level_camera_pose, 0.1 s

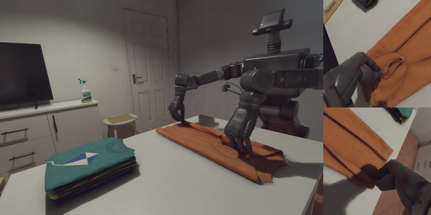R 96 260 789, 28 94 20, -76 34 -55, 0, tips 15 40 125, 22 51 126, 4 48 125, -13 47 122, -27 49 109. L 249 256 458, 29 93 21, 83 -35 43, 0, tips 15 -40 125, 21 -51 126, 6 -51 126, -13 -47 122, -28 -49 109. Base. Camera 293, -1 22 97, 100 7 0
R524565447528594520424534445000t500500500i500500500m500500500r500500500l500500500 L562564365529593521583465543000t500500500i500500500m500500500r500500500l500500500 B500500500

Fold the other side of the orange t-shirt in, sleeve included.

R522565446528594520424534445000t505540477i496475487m501490495r500501500l500501500 L560564363529593520583465543000t506458476i498524489m499511494r500499500l500499500
